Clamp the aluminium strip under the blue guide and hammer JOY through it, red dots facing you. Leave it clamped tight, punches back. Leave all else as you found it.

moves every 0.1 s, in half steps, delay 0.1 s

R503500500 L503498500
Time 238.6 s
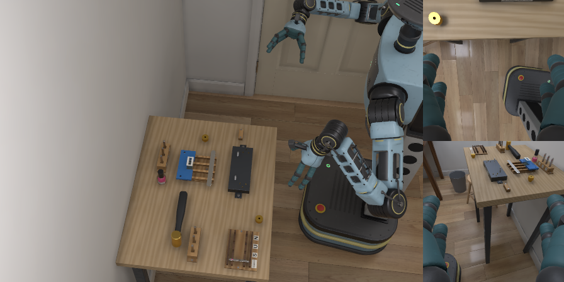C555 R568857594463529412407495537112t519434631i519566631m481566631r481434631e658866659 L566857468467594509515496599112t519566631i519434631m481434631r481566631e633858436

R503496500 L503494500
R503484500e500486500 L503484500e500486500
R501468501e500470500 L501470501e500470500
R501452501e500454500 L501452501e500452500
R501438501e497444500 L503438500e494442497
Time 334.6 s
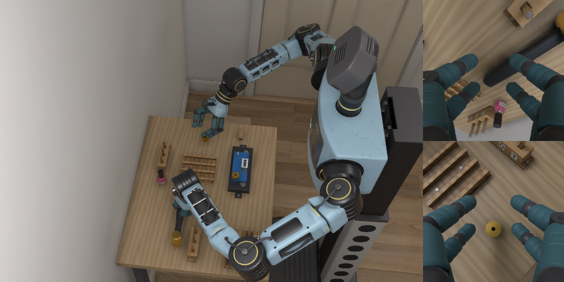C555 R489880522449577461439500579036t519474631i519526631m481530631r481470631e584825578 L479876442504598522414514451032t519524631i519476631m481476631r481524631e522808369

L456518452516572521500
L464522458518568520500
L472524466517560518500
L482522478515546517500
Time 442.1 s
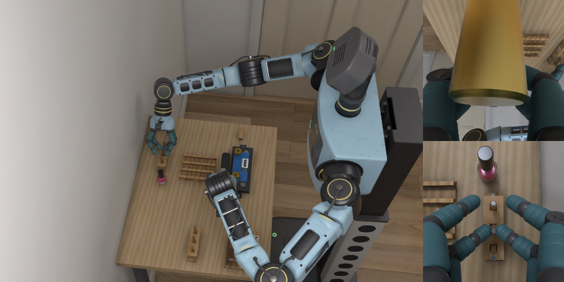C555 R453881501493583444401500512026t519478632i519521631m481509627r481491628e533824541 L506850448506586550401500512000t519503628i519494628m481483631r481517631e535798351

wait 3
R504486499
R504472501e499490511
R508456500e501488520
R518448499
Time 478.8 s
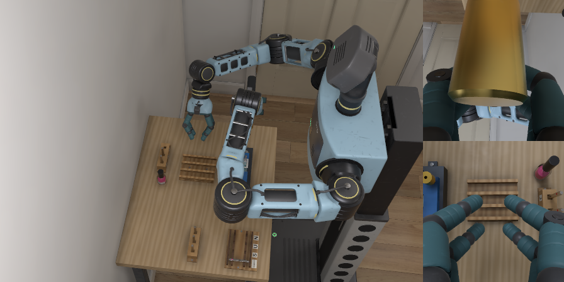C555 R486863504494583444401500512022t519481631i519519631m481519631r481481631e557826569 L528826508511581558401504513000t519503628i519494628m481483631r481517631e510785401

L502498499
L501498498
hold
hold
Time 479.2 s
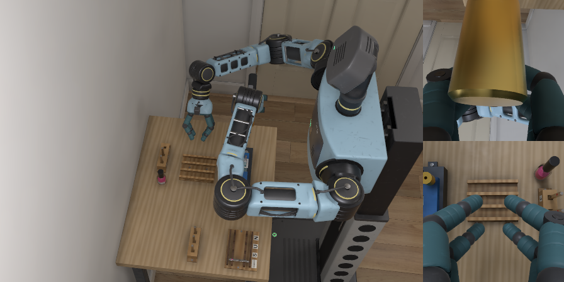C555 R486863504494583444401500512022t519481631i519519631m481519631r481481631e557826569 L528826509511581558401504513000t519503628i519494628m481483631r481517631e510785401

hold
hold
L502496493
hold
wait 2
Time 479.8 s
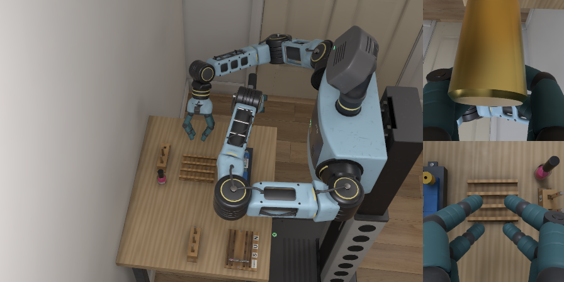C555 R486863504494583444401500512022t519481631i519519631m481519631r481481631e557826569 L528826509511581558401504513000t519503628i519494628m481483631r481517631e510785401

R503498497
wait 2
R501498498e498500499 L501594498e500540500
L499698498e503590503
L499818498e517654516
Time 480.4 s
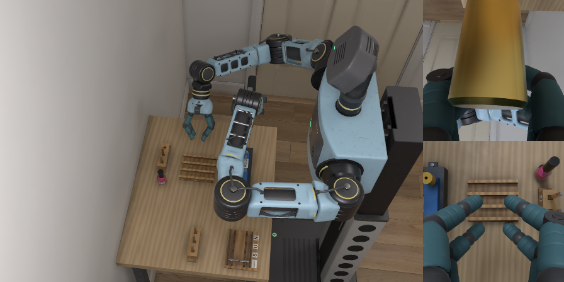C555 R486863504493583444401500512022t519481631i519519631m481519631r481481631e557826569 L528838509510581558401504512000t518503628i519494628m481483631r481517631e510790401

L505852495e535674528
L509716489e525606516
L513530488e503512497
L509418487499500502500m500539475r500461474e486452485
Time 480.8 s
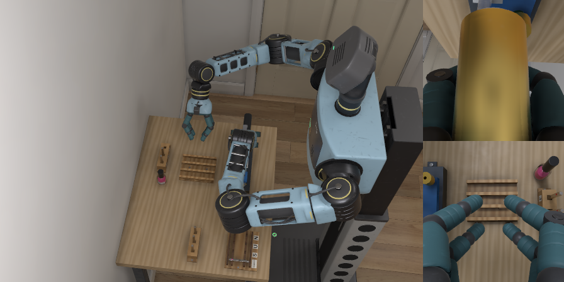C555 R486863504493583444401500512022t519481631i519519631m481519631r481481631e557826569 L528876509511582557401504513000t518503628i519494628m481483631r481517631e513809405

L505376496e483436484
L499284498
L500216500
L504330499
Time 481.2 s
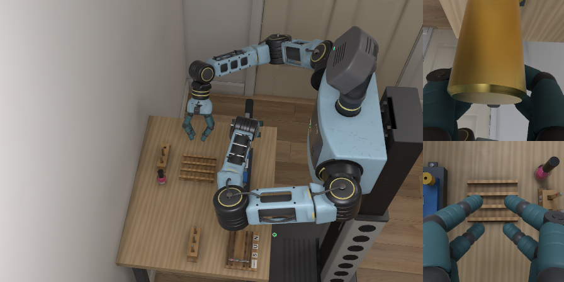C555 R485863504494583444401500512022t519481631i519519631m481519631r481481631e557826569 L527846509510580559401504512000t519503628i519494628m481483631r481517631e510794401

L510538497e502516506
L506752498499500498500e516622521
L503834495
L506712490
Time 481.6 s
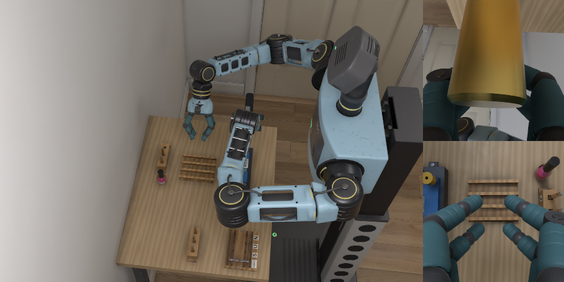C555 R486863504493583444401500512022t519481631i519519631m481519631r481481631e557826569 L527867510511580559401505512000t518503628i519494628m481483631r481517631e512805404

L511530489
L509420487
L505376496
L499282498
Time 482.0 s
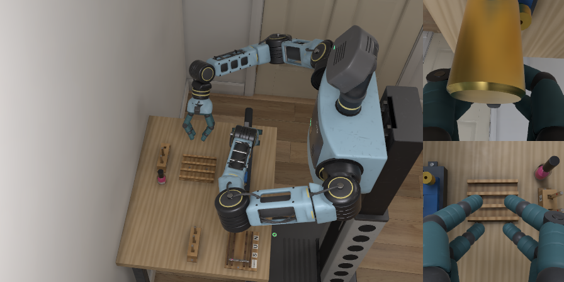C555 R486863504494583444401500512022t519481631i519519631m481519631r481481631e557826569 L528867508511581558401504512000t519503628i519494628m481483631r481517631e512805403

Re498500499 L500216500e484358486
Re498500499 L504330499e490410492
L510538497e501512504
L506752498e516624521
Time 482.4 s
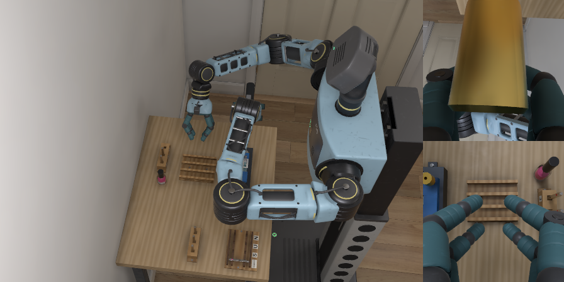C555 R486862504493583444401500512022t519481631i519519631m481519631r481481631e557826569 L528841509510580559401504512000t518503628i519494628m481483631r481517631e510791401

L501834496e533670530
L506712492
L509528489499502502500
L511420487
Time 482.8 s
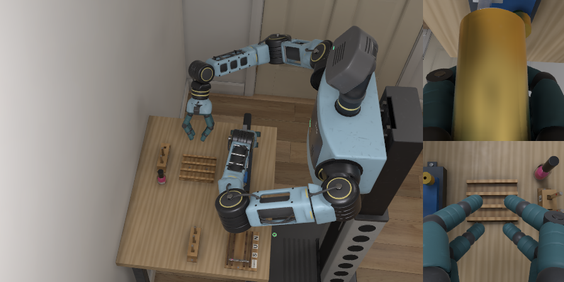C555 R485863504494583444401500512022t519481631i519519631m481519631r481481631e557826569 L528876509511581557401505513000t518503628i519494628m481483631r481517631e513808405

L505376495
L499282498
Re498498499 L500216500e485360483
Re498498499 L504330499e492412492
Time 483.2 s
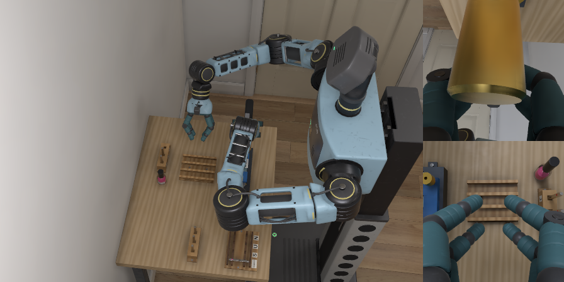C555 R485863504494583444401500512022t519481631i519519631m481519631r481481631e557826569 L527846508510580559401504512000t519503628i519494628m481483631r481517631e510794401

L510538499e501514504
L506752498e516626521
L501832498e533670530
L506710490e524606518
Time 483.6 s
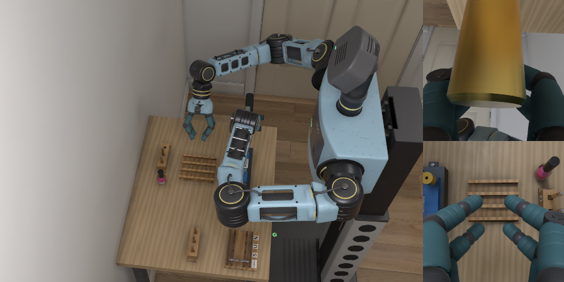C555 R485863504494583444401500512022t519481631i519519631m481519631r481481631e557826569 L527875510512580559401505513000t518503628i519494628m481483631r481517631e512804404

L509528489e503514497
L509418487e487456483
L505376496e485438481
L499282498e482392480
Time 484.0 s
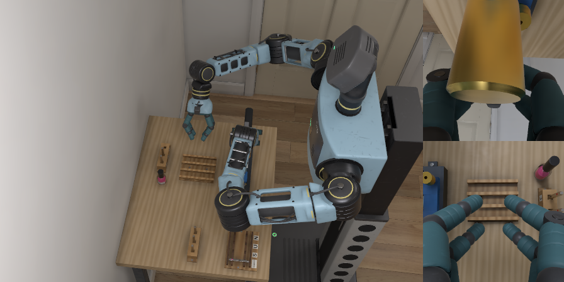C555 R486863504494583444401500512022t519481631i519519631m481519631r481481631e557826569 L528867508511581558401504513000t518503628i519494628m481483631r481517631e512804403

Re498500499 L500216500e485360483
Re498500499 L504330499e491416490
L510538499e501518504
L506750498e515628519
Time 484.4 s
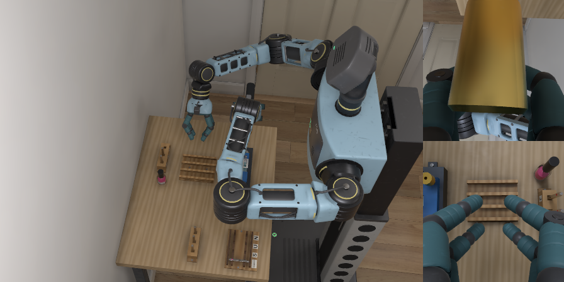C555 R486862504493583444401500512022t519481631i519519631m481519631r481481631e557826569 L528841509510581558401504512000t518503628i519494628m481483631r481517631e510790401

L501832498e533670530
L506710490e524606518
L509528489e502508499
L509418487
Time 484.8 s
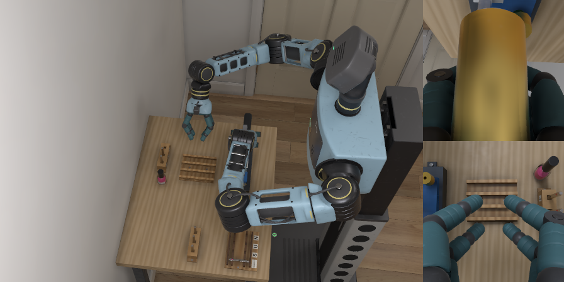C555 R485863504494583444401500512022t519481631i519519631m481519631r481481631e557826569 L528876509511581557401505513000t518503628i519494628m481483631r481517631e513808405

L505398495
L501426498
L501460498
L502482499
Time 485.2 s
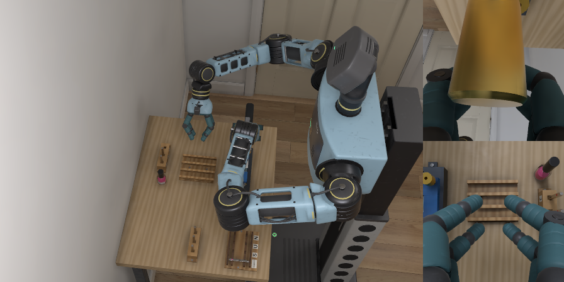C555 R486863504494583444401500512022t519481631i519519631m481519631r481481631e557826569 L528864508511580558401504513000t518503628i519494628m481483631r481517631e511801403

hold
hold
hold
L499490488
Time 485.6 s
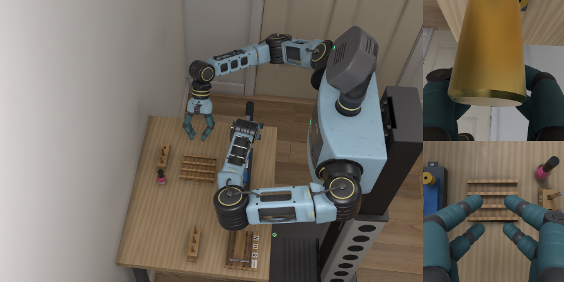C555 R486863504494583444401500512022t519481631i519519631m481519631r481481631e557826569 L528863509511580559401504513000t518503628i519494628m481483631r481517631e511801402

L494482477
L485474452
L476468428
L467468403
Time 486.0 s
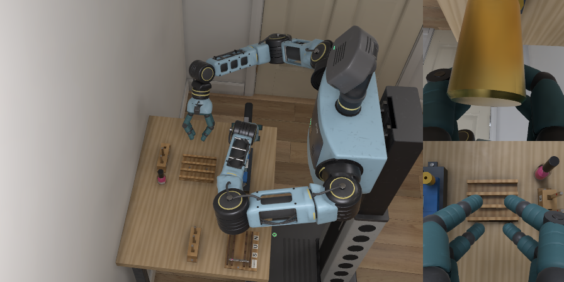C555 R486863504494583444401500512022t519481631i519519631m481519631r481481631e557826569 L525859501511580559401504513000t518503628i519494628m481483631r481517631e511799396

L461466388
L459468379498500501500
R505498496 L458470377e539474386
R513500494 L458472377e548472387
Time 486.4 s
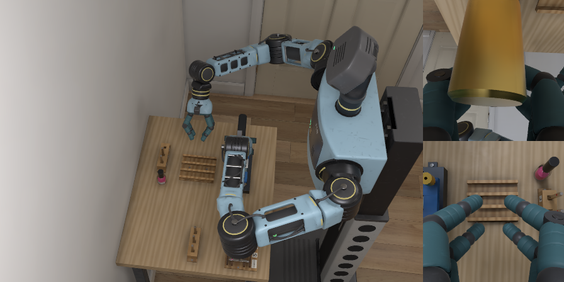C555 R486863504494583444401500512022t519481631i519519631m481519631r481481631e557826569 L519855484510580559401504512000t518503628i519494628m481483631r481517631e515795376

R526500491 L458474377498500501500e556478395
R551504482 L458476375e564486402
R576506473 L458478377e570490406
R598510465 L460480382e568490421
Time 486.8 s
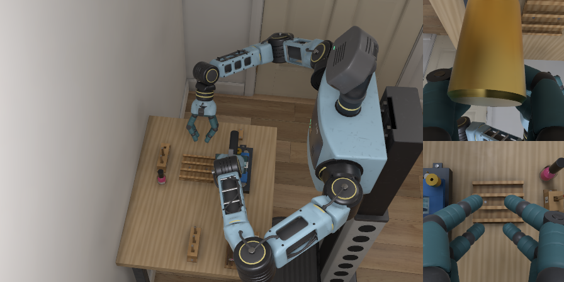C555 R492863501493583445401500512022t519481631i519519631m481519631r481481631e561826571 L511851464510580559401503512000t518503628i519494628m481483631r481517631e526792359

R612512461 L465484395
R619514459 L472492419
R621516459 L481498445
R616518460 L490500470
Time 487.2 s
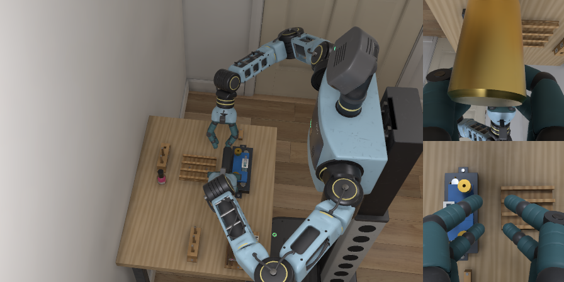C555 R513866494493583445401500512022t519481631i519519631m481519631r481481631e572825576 L506850448510580559401504512000t518503628i519494628m481483631r481517631e535792349

R602520464
R578518473
R553514481
R528510490 L502498499496500501500
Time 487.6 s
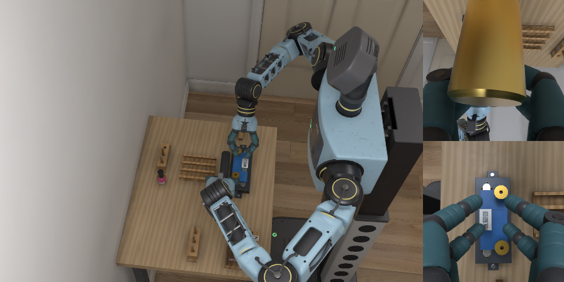C555 R525869490493583445401500512022t519481631i519519631m481519631r481481631e578823579 L505850447510580559401504512000t518503628i519494628m481483631r481517631e536792349

hold
hold
Lr500461475
hold
hold
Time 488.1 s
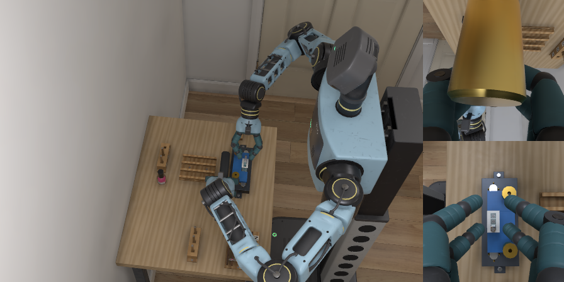C555 R526869489494583445401500512022t519481631i519519631m481519631r481481631e578823579 L505850447510581558401503512000t518503628i519494628m481483631r481517631e536792349

hold
hold
R503500503 L502496501
hold
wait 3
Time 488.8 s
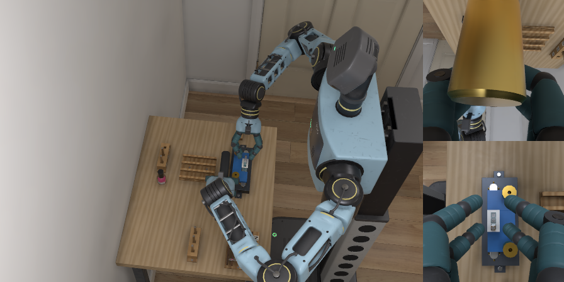C555 R526869489494583444401500512022t519481631i519519631m481519631r481481631e579823579 L505850448510581558401503512000t518503628i519494628m481483631r481517631e535792349

R502508499
R502516501
R504526501
R504530501
R504530499
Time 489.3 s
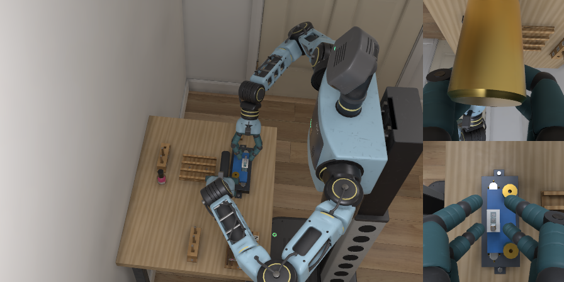C555 R526872489494583444401500512022t519481631i519519631m481519631r481481631e579824578 L505850448510581558401503512000t518503628i519494628m481483631r481517631e535792349

R502526499
R502518499
R502508501
hold
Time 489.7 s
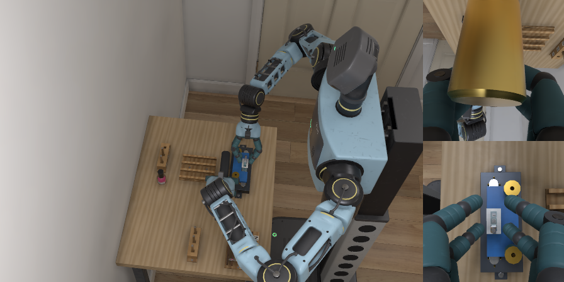C555 R526877489494583444401500512022t519481631i519519631m481519631r481481631e580825578 L505850448510581558401503512000t518503628i519494628m481483631r481517631e535792349

hold
hold
Rm500492500r500508500
Rm500485494r500515494
Rm500485494r500515494
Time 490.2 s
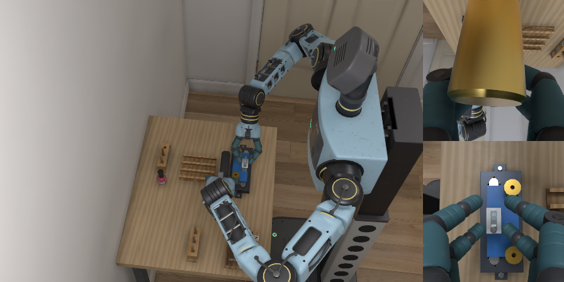C555 R526877490494583444401500512022t519481631i519519631m481513630r481488630e580825578 L505850448510581558401503512000t518503628i519494628m481483631r481517631e535792349

Rm500485493r500515493
Rm500486493r500514493
hold
hold
Rr500514493
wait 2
R502490499
R502478499
R502464499
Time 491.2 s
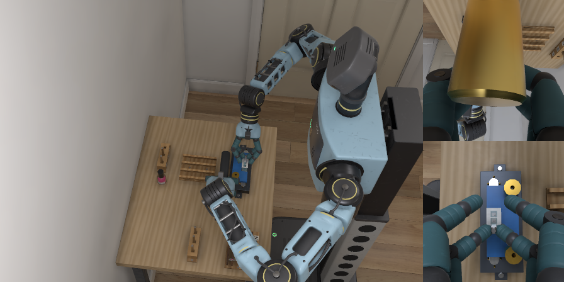C555 R526876489494583444401500512022t519481631i519519631m481509628r481491628e580825578 L505850448510581558401503512000t518503628i519494628m481483631r481517631e535792349

R502452499
R498446501
R493444504
R491456513
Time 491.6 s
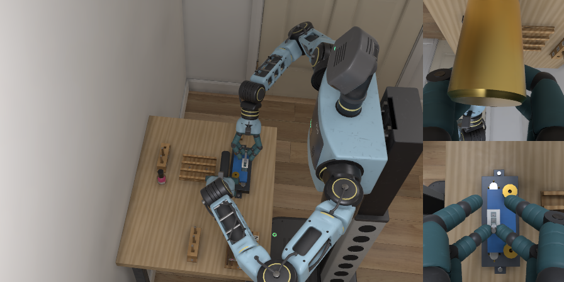C555 R526868490493583445401500512022t519481631i519519631m481509628r481491628e578822579 L505850448510581558401503512000t518503628i519494628m481483631r481517631e535792349

R495472520
R499494519
R505510511
R505514505
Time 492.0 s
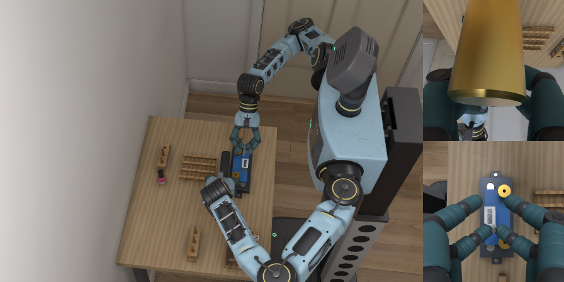C555 R525864492494583445401500512022t519481631i519519631m481509628r481491628e579819581 L505850448510581558401503512000t518503628i519494628m481483631r481517631e535792349

hold
hold
hold
hold
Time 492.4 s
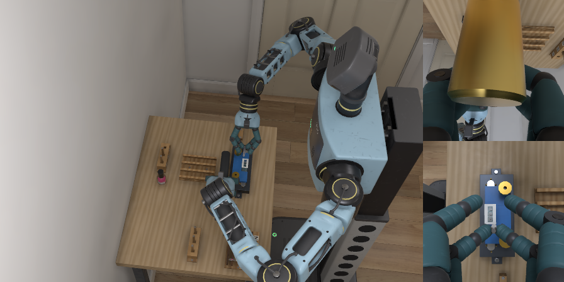C555 R525866493494583445401500512022t519481631i519519631m481509628r481491628e579820581 L505850448510581558401503512000t518503628i519494628m481483631r481517631e535792349

R494492502
R481486505
R450484514
R420488520
R393496525
